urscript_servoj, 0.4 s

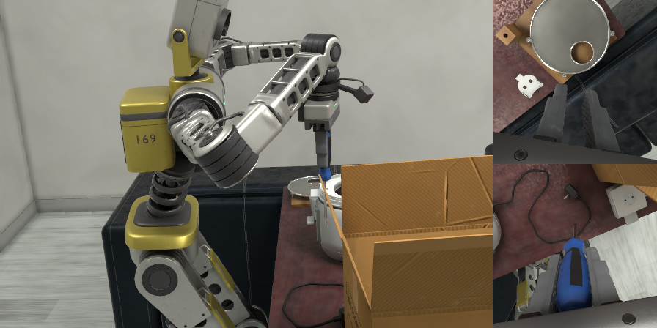R joints 117 80 -84 123 -66 115 -112, 298 -329 364, 0 0 -100, -33 -94 0, 24. L joints 101 82 -96 107 93 -94 -125, 377 411 230, 0 0 -100, -50 87 0, 18. Torso joints 396. Base. Camera 129 -1618 817, 1 94 -33, 100 -4 -7
servoj([2.0481, 1.3902, -1.4576, 2.1422, -1.1548, 2.0000, -1.9590]) # right
rq_move(200) # right
servoj([1.7594, 1.4386, -1.6804, 1.8761, 1.6184, -1.6365, -2.1842]) # left
rq_move(213) # left
set_torso([0.396])
set_base([0.000, 0.000, 0.0000])

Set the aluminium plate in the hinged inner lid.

rq_move(255) # right
servoj([1.6094, 1.4536, -1.7493, 1.8717, 1.5346, -1.4377, -2.1926]) # left
rq_move(223) # left
set_base([0.000, 0.000, 0.0002])
